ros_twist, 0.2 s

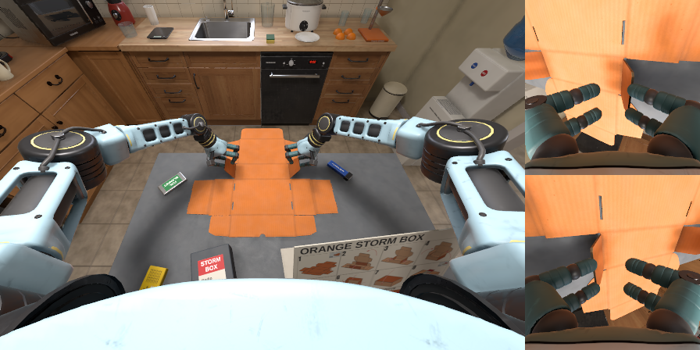R 561 -130 76, 1 40 -92, 0 92 40, 31, tips 19 -25 111, 19 22 110, -19 22 110, -19 -25 111. L 560 134 75, 1 -40 -91, 0 91 -40, 30, tips 19 24 110, 19 -22 110, -19 -22 110, -19 24 110. Base. Head 0 57. Camera 122 1 661, 54 0 -84, 0 -100 0

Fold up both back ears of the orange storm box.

right_twist: {linear: {x: 0.000, y: 0.141, z: 0.013}, angular: {x: 0.33, y: 0.00, z: 0.00}}
right_gripper: {position: 0.032}
right_thumb: {thumb_x: 0.000, thumb_y: -0.004, thumb_z: 0.005}
right_index: {index_x: 0.000, index_y: 0.009, index_z: 0.004}
right_middle: {middle_x: 0.000, middle_y: 0.009, middle_z: 0.004}
right_ring: {ring_x: 0.000, ring_y: -0.006, ring_z: 0.003}
left_twist: {linear: {x: -0.003, y: -0.143, z: 0.014}, angular: {x: -0.32, y: 0.00, z: 0.00}}
left_gripper: {position: 0.031}
left_thumb: {thumb_x: 0.000, thumb_y: 0.008, thumb_z: 0.004}
left_index: {index_x: 0.000, index_y: -0.008, index_z: 0.007}
left_middle: {middle_x: 0.000, middle_y: -0.008, middle_z: 0.007}
left_ring: {ring_x: 0.000, ring_y: 0.008, ring_z: 0.003}
cmd_vel: {linear: {x: 0.000, y: 0.000}, angular: {z: 0.00}}
head: {pan: 0.00, tilt: 0.00}
